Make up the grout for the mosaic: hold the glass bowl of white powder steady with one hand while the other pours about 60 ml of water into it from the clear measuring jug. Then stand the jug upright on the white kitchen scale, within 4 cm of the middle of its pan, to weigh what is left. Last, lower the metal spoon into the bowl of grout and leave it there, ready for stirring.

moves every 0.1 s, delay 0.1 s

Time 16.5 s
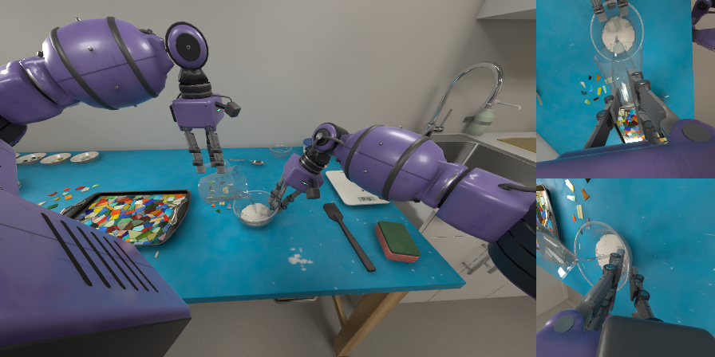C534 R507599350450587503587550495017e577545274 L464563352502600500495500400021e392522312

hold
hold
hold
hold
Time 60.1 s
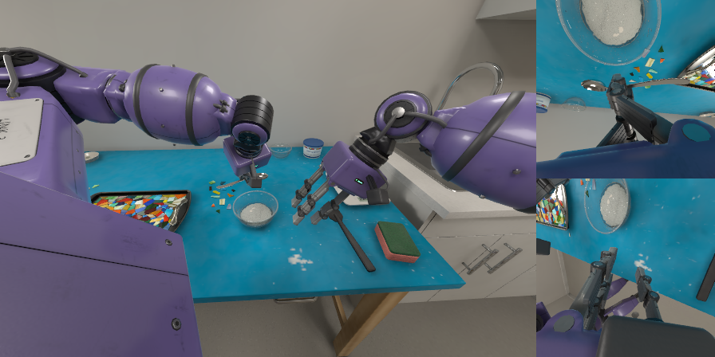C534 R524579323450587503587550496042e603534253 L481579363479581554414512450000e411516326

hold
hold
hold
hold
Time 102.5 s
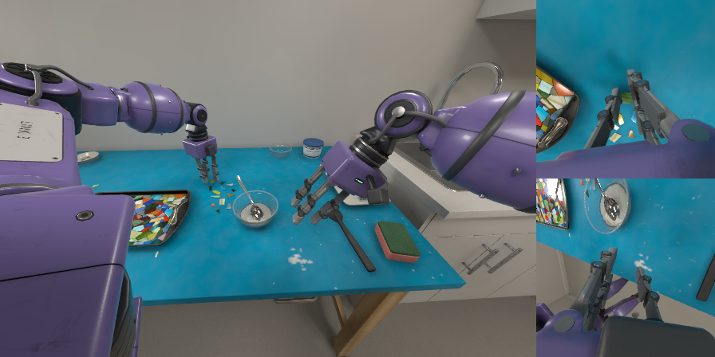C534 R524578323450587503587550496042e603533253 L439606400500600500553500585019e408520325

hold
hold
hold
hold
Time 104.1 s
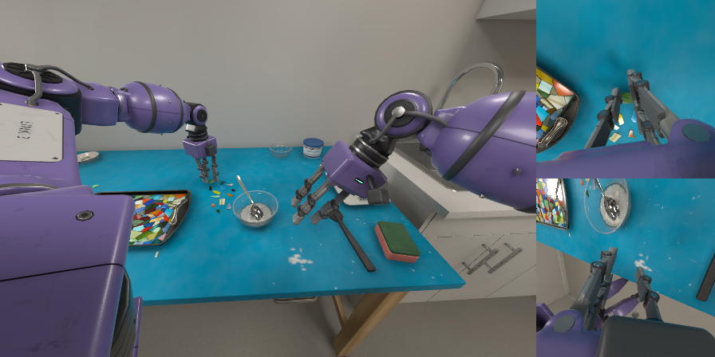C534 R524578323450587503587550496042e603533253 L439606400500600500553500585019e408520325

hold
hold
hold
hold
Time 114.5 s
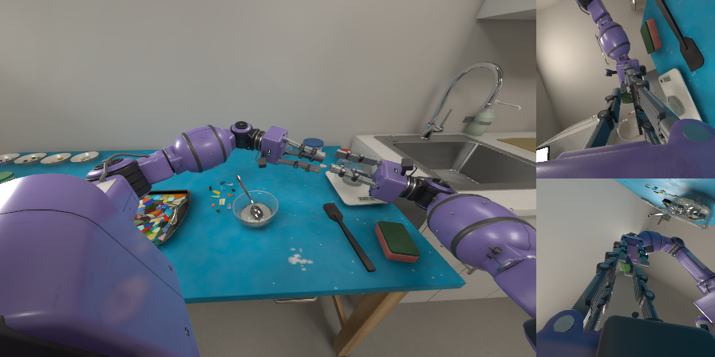C534 R553571364408485536462514409030e591569260 L536567366592516464491598518019e416565333

hold
hold
hold
R499500501
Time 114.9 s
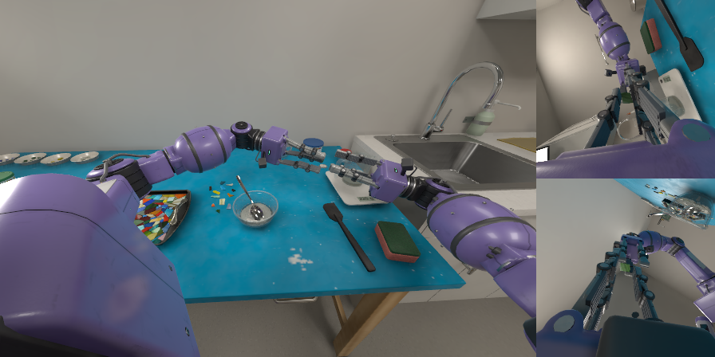C534 R553571364408485536462514409030e591569260 L537567366592516464491598518019e416565333

R497500502
R495500502500499500500
R495500502
R495500502
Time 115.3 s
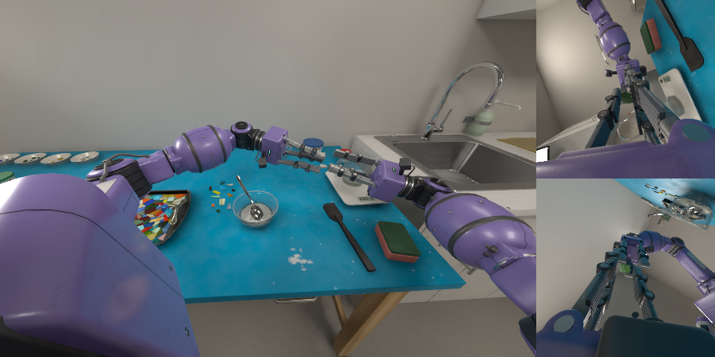C534 R552571364408485536462514408030e590569261 L536567366592516464491598518019e416565333

R495500502
R494500502
R495500502
R495500502
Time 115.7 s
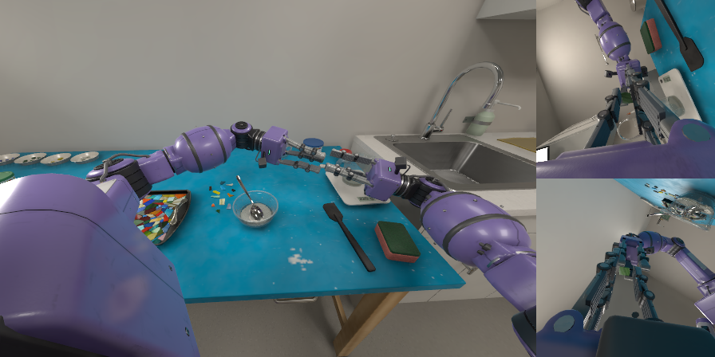C534 R550571365408485536462514408030e589569261 L536567366592516464491598518019e416565333

R495499502
R495499502
R495499502
R495499502
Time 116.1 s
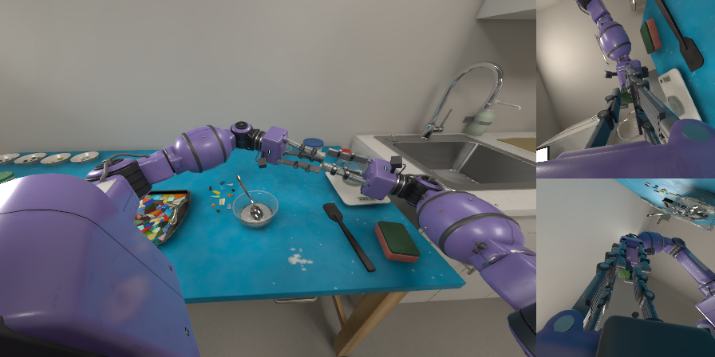C534 R547571366408485536462514408030e589569262 L536567366592516464491598518019e416565333

R495499502
R496499502
hold
hold
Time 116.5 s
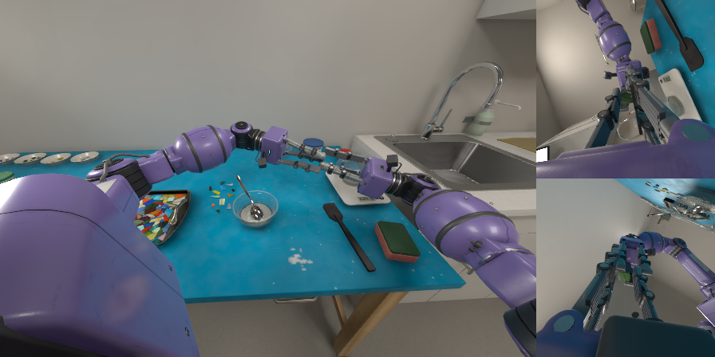C534 R545571367408485536462514408030e588569263 L536567366592516464491598518019e416565333

hold
hold
hold
hold
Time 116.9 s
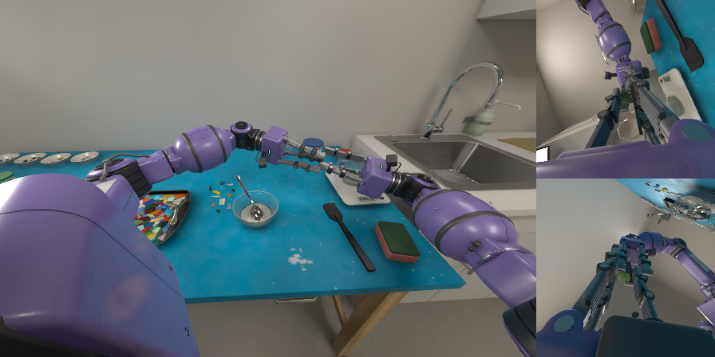C534 R545571367408485536462514408030e588569263 L536567366592516464491598518019e416565333

hold
hold
hold
hold
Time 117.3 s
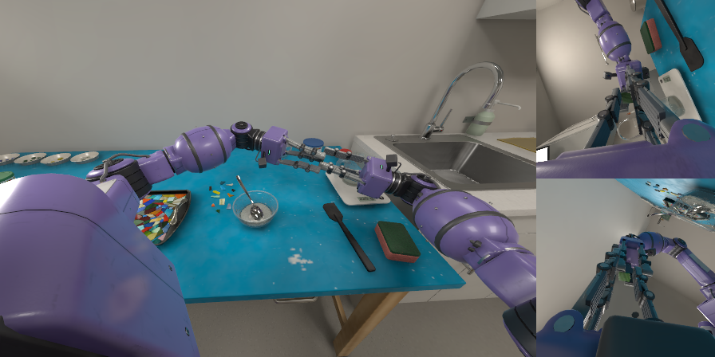C534 R545571367408485536462514408030e588569263 L536567366592516464491598518019e416565333

hold
hold
hold
hold
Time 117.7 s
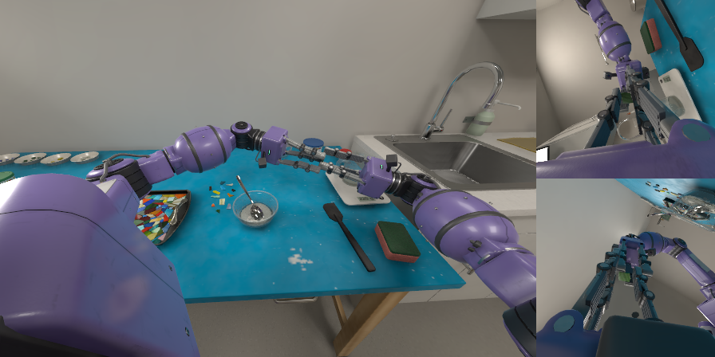C534 R545571367408485536462514408030e588569263 L536567366592516464491598518019e416565333

hold
hold
hold
hold
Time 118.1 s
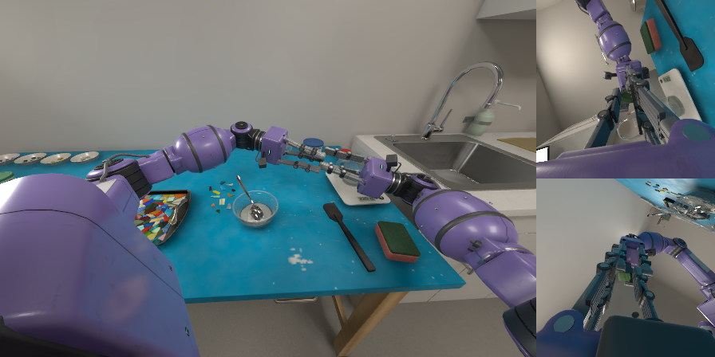C534 R545571367408485536462514408030e588569263 L536567366592516464491598518019e416565333

hold
hold
hold
hold
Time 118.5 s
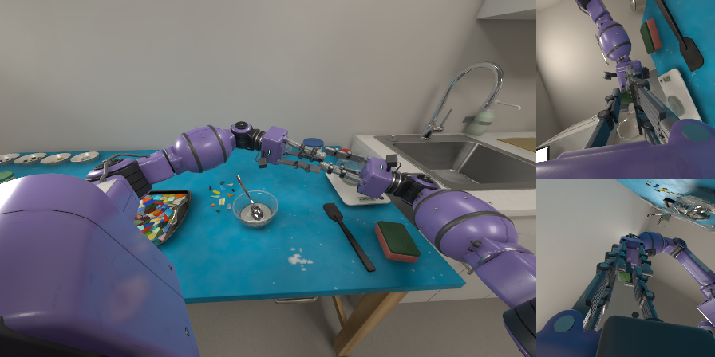C534 R545571367408485536462514408030e588569263 L536567366592516464491598518019e416565333

hold
hold
hold
hold
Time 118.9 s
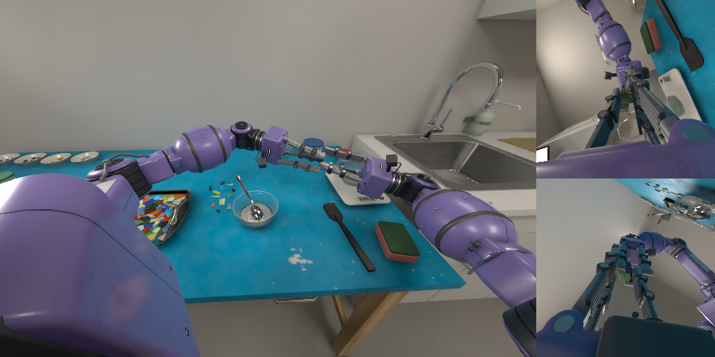C534 R545571367408485536462514408030e588569263 L536567366592516464491598518019e416565333

hold
hold
hold
hold
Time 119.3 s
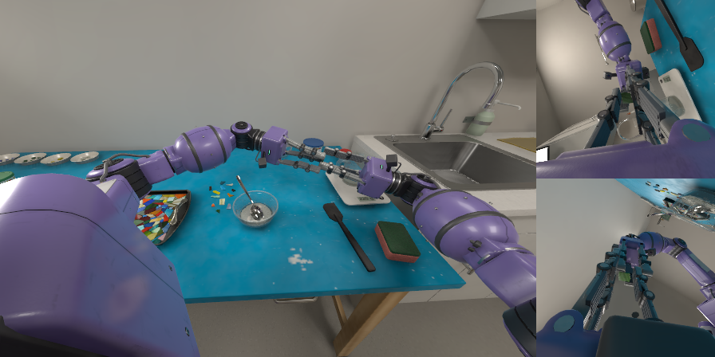C534 R545571367408485536462514408030e588569263 L536567366592516464491598518019e416565333

hold
hold
R500500500500500501488
hold
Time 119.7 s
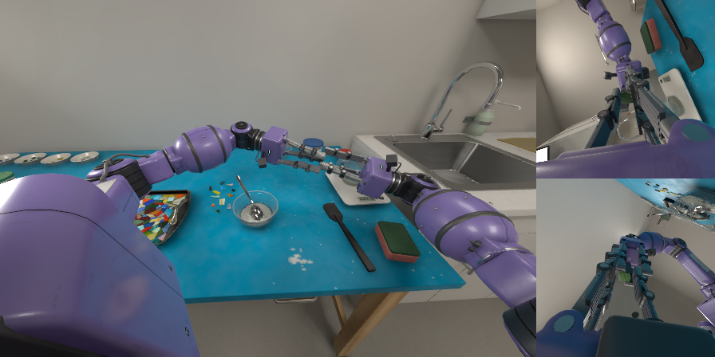C534 R545571367408485536462514408030e588569263 L536567366592516464491598518019e416565333

hold
hold
hold
hold
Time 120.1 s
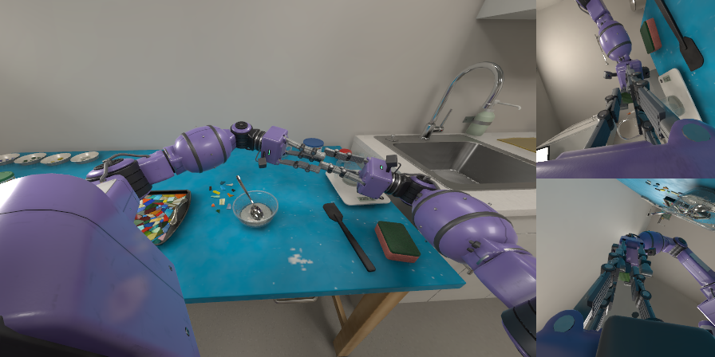C534 R545571367408484536462513408021e588569263 L536567366592516464491598519019e416565333

R500500500500500500496
hold
hold
hold
